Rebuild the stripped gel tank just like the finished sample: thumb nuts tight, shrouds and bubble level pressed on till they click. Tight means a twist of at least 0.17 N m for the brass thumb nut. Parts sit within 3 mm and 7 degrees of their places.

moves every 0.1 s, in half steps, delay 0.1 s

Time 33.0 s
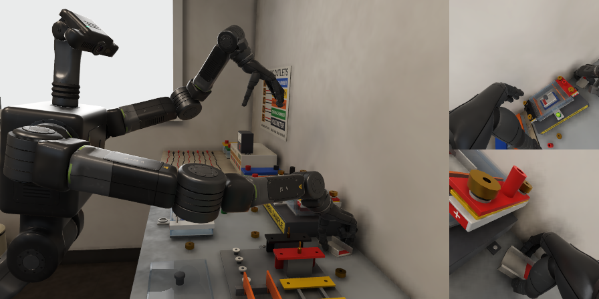C512 R580613461510599504593490536047t515516624i524578625m506578625r490540564l478539558e489559405 L532521517500600500401500488096t515512623i521394624m504394625r487393622l472396602e466525556

Rt501511499i499493499m500493499r500500497l501501497
hold
Rt500512498r500500497
R496486499r500500497l500500498
R496464499
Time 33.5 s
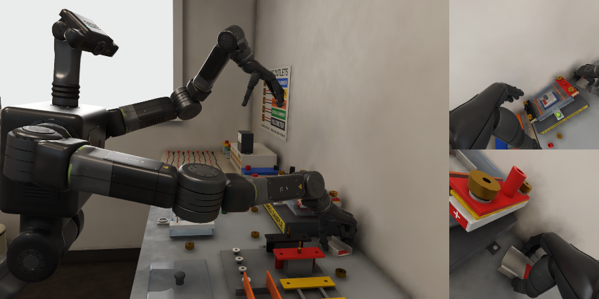C512 R580613461510599504593490536046t515516625i523577625m506577625r490540561l479540555e489559405 L532521517500600500401500488096t515512623i521394624m504394625r487393622l472396602e466525556

R496434499502498499500
R494404502t501512498i500494499r500501498l500501498e507452488
R488386503500494500500e506442486
R483376505500488500500e505440486
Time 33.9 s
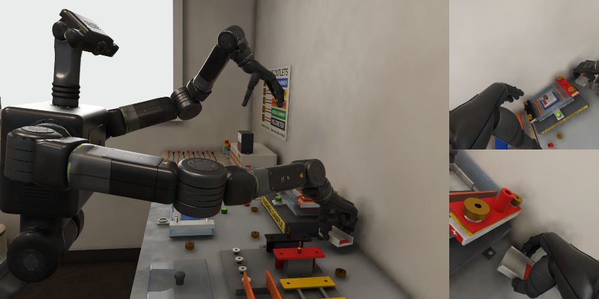C512 R580602461510599504592489537046t515516624i523577625m506577625r490540558l479540553e489554402 L532521517500600500401500488096t515512623i521394624m504394625r487393622l472396602e466525556

R471386508500478500500r500501499l500501499e502452483
R458404514500468500500e499464480
R450436516500462500500e498482476
R447464519500458500500r499501499
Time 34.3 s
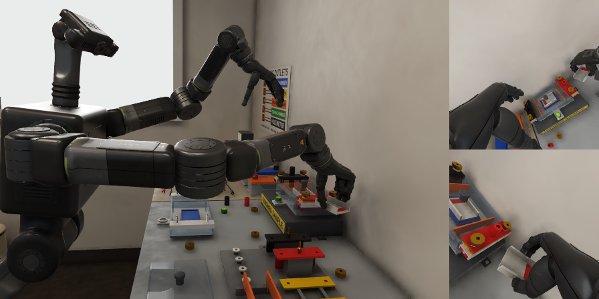C512 R576583463510599505588489546046t515516624i524577625m506577625r490541557l478542551e490544398 L532521517500600500401500488096t515512623i521394624m504394625r487393622l472396602e466525555

R445486519501458502500
R446496521501458502500
R445498519500458500500
R445498519500456500500
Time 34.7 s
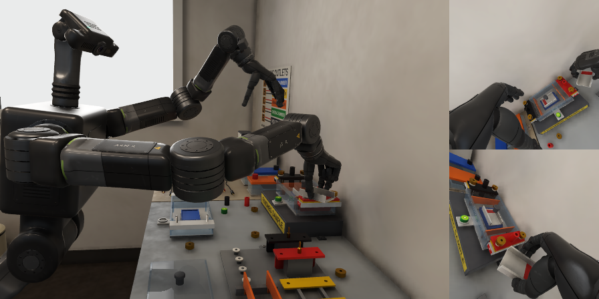C512 R566577466508599507573489568046t515516624i524576625m506577625r490542556l478542551e489544393 L532521517500600500401500488096t515512623i521394624m504394625r487393622l472396602e466525555

R445496519500456500500
R445498519501456502500
R445498519500458500500
R445498519500458500500
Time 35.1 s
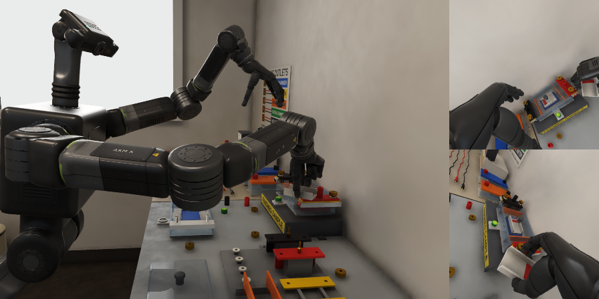C512 R555577471505599509547490588046t515516624i524576625m506577625r490542556l478542551e488547391 L532521517500600500401500488096t515512623i521394624m504394625r487393622l472396602e466525555

R445498519500458500500e502506508
R446498521501458502500e501504512
R447498519501458502500
R446498521500458500500
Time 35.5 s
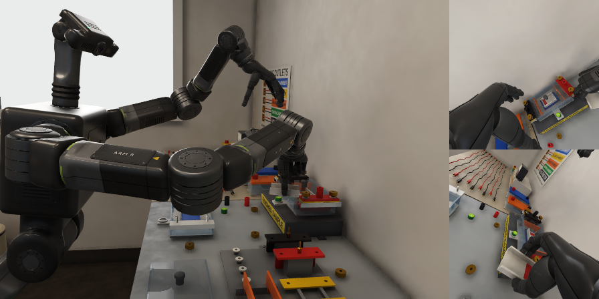C512 R545577475502599510520490597046t515516624i524576625m506577625r490542556l478542551e488549392 L532521517500600500401500488096t515512623i521394624m504394625r487393622l472396602e466525555

R445498519500458500500
R446498521500456500500
R447498519500456500500
R446498521500456500500
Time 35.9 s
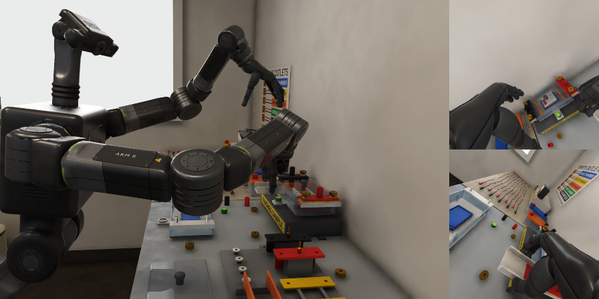C512 R534577479499599510492490599046t515516624i524576625m506577625r490542556l478542551e489551395 L532521517500600500401500488096t515512623i521394624m504394625r487393622l472396602e466525555

R443496520500458500500
R445496519501458502500
R445498519501458502500t502512499r500501500
R446498521500456500500e503496534
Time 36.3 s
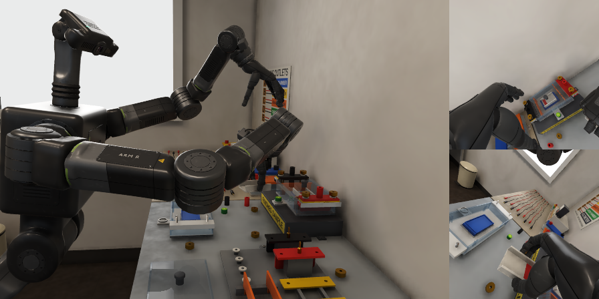C512 R524577483497599510464489593046t515516624i524576625m506577625r490542556l478542551e490552400 L532521517500600500401500488096t515512623i521394624m504394625r487393622l472396602e466525555

R446498521500456500500e501494535
R445496519500458500500
R445496519500458500500
R445498519500458500500
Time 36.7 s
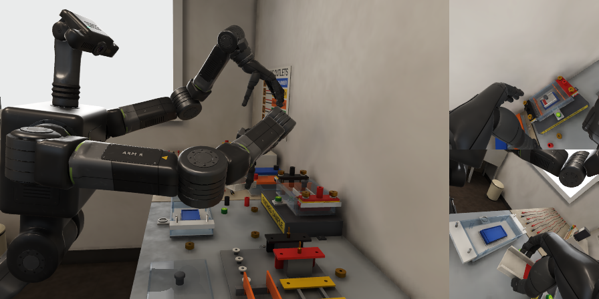C512 R514577487494599509439489579046t516516625i524576625m506576625r490543556l478542551e490551407 L532521517500600500401500488096t515512623i521394624m504394625r487393622l472396602e466525555

R447498519500458500500
R447498519500458500500
R445498519500458500500
R444498522500456500500e497482542
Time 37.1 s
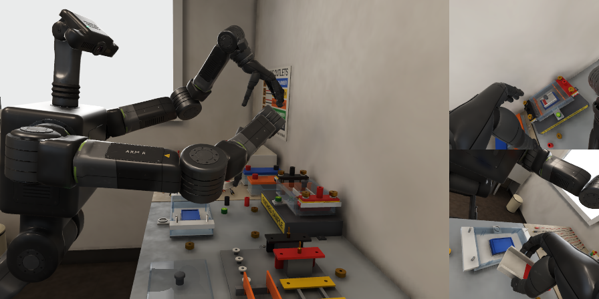C512 R505577490492599507422489561046t516516625i524576625m506576625r490543556l478542551e490552414 L532521517500600500401500488096t515512623i521394624m504394625r487393622l472396602e466525555

R445498519500458500500e498472540
R445496519500458500500e497466540
R445498519500458500500e493474543
R445498519500458500500e494468545
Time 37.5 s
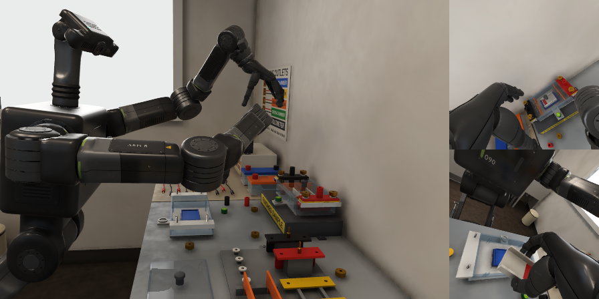C512 R493577495490599504406489533046t516516625i524576625m506576625r490543556l478542551e489548422 L532521517500600500401500488096t515512623i521394624m504394625r487393622l472396602e466525555

R445504519500458500500e491468544
R447516517500458500500e489470544
R448540516500460500500t500513498e488482541
R456574514500466500500e490510538
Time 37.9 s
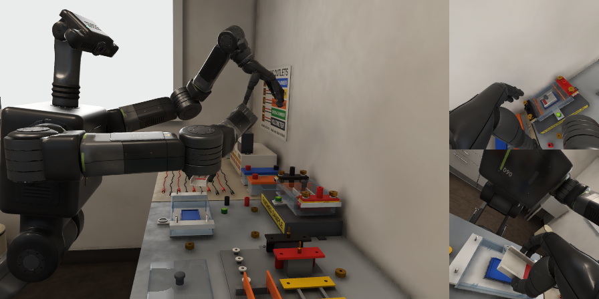C512 R483578499490599501401490506046t516516625i524576625m506576625r490543556l478542551e488542430 L532521518500600500401500488096t515512623i521394624m504394625r487393622l472396602e466525555

R468594511500476500500e491536529
R481594505500486500500e493548519
R490578501500494500500e493542512
R495560497500498500500e495540505
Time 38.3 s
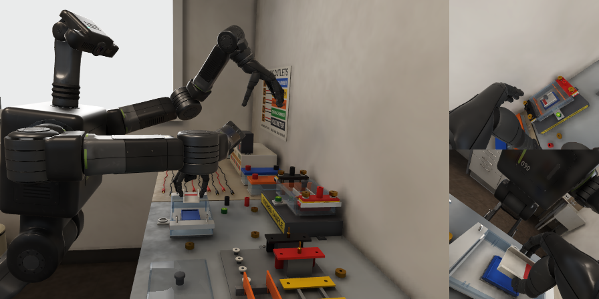C512 R477594502490599499401490488045t516516625i524577625m506576625r490543556l478542551e486546436 L532521518500600500401500488096t515512623i521394624m504394625r487393622l472396602e466525555

R498536499e495532505
R498516499
R499502498
hold
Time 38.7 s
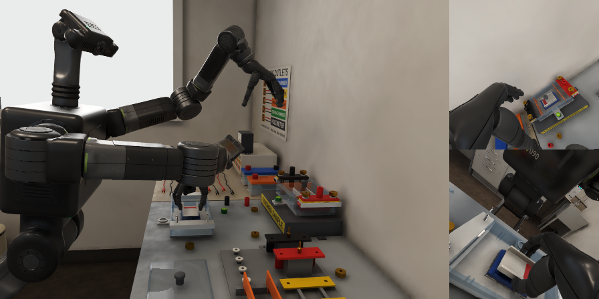C512 R476603501489599499401489487045t516516625i524577625m506576625r490543556l478542551e485552436 L532521517500600500401500488096t515512623i521394624m504394625r487393622l472396602e466525555

hold
R498502501502498499500
R499506502503498497500
R496512501
R498512499
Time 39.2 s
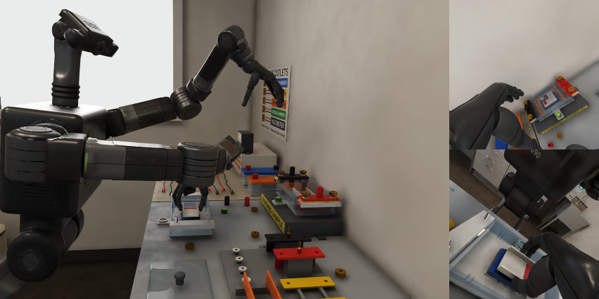C512 R476604502490599499402490486045t516516625i524577625m506576625r490543556l478542551e485553437 L532521517500600500401500488096t515512623i521394624m504394625r487393622l472396602e466525555

R497510497
R499506498
Rt500512498
hold
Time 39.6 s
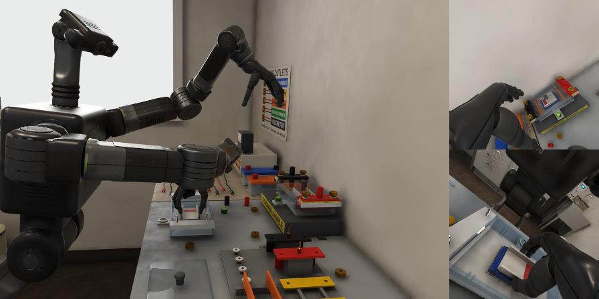C512 R476606502491600500401491486045t516516625i524577625m506576625r490543556l478542551e485554436 L532521517500600500401500488096t515512623i521394624m504394625r487393622l472396602e466525555

hold
Rt500509499i499496500m500496499
Rt500503500i500499500m500499500
Rt500499500i500501500m500501500
Rt500499500i500501500m500501500
Rt500498500i500502500m500502500
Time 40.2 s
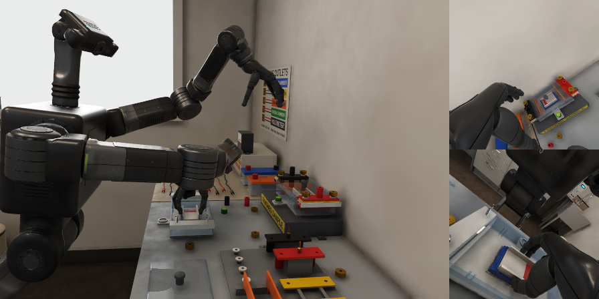C512 R476607502491600500401491486048t515514625i524578625m506578625r490543556l478542551e485554437 L532521517500600500401500488096t515512623i521394624m504394625r487393622l472396602e466525555

Rt500498500i500503500m500502500
Rt500495500i500505500m500505500r500499501l500499501
Rt500496500m500505500r500497503l500500503
Ri500503500r500498506l501498505
Rl500499503
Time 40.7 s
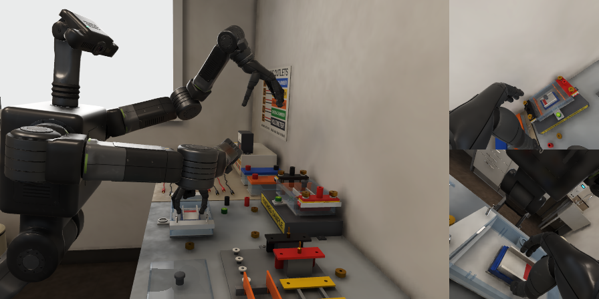C512 R476607502491600500401491486057t515510625i524582625m506582625r490541557l478541552e485554437 L532521517500600500401500488096t515512623i521394624m504394625r487393622l472396602e466525555

R498496499r500500503l501498505
R498482499r500500502
R497466497r500500502l501499503
R499454496t500501500r500500502l500500502
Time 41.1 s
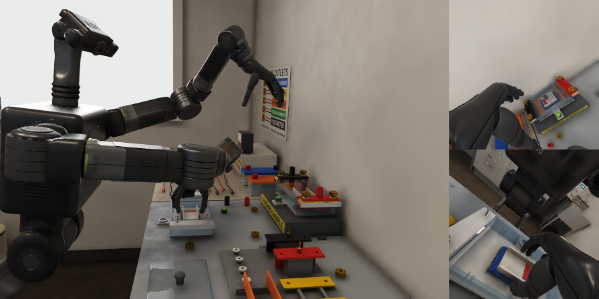C512 R476605502491600500401491486059t515509625i524583625m506584625r490540563l479539558e485554437 L532521517500600500401500488096t515512623i521394624m504394625r487393622l472396602e466525555

R499456496r500500502
R499470498r500500502
hold
Rr500500501
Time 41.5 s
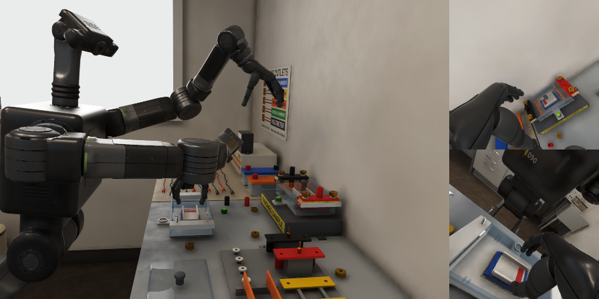C512 R476598502491600500401491486059t515510625i524583625m506584625r490540565l478539559e486550436 L532521517500600500401500488096t515512623i521394624m504394625r487393622l472396602e466525555

hold
hold
R501472489500508500500t500505500i500494500m500494500e506482484
R507448479500516500500t500511500i500489500m500489500e513470465
R515442465502528499500t500512500i500488500m500488500e520470436
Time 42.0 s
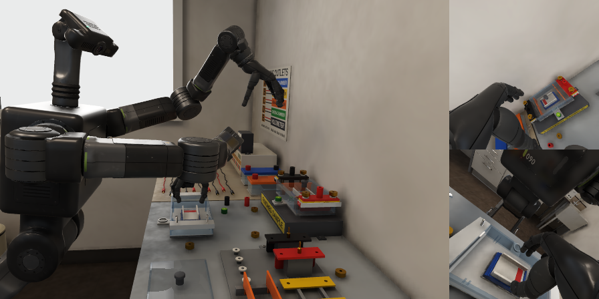C512 R477595501491600500401491489054t515512625i524581625m506581625r490540566l478539560e486549435 L532521518500600500401500488096t515512623i521394624m504394625r487393622l472396602e466525555

R519462455502536499500t500511500i500488500m500488500
R523480448500542500500t500510500i500495500m500495500
R523490448500544500500t500503500i500495500m500495500
R521496449500544500500t500504500i500497500m500497500
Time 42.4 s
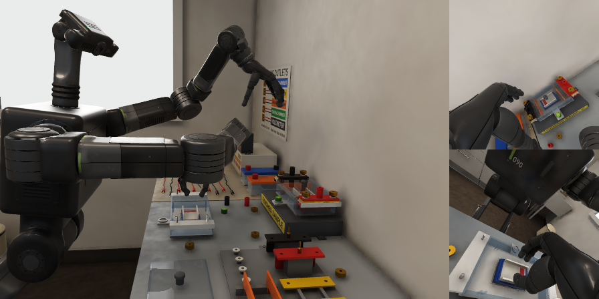C512 R481589493492600503401491512028t515525625i524568625m506569625r490540566l478539560e489545421 L532521517500600500401500488096t515512623i521394624m504394625r487393622l472396602e466525555

R521498449499542498500t500504499i500496499m500496499e503496412
R523498446499542498500t501517495i499491498m500491497r500500498l501500498e499494413
R523498448499542498500t500501500i500499500m500499500r500500501l501500500e494494417
R523500448500544500500i500502501r500500501e490500418
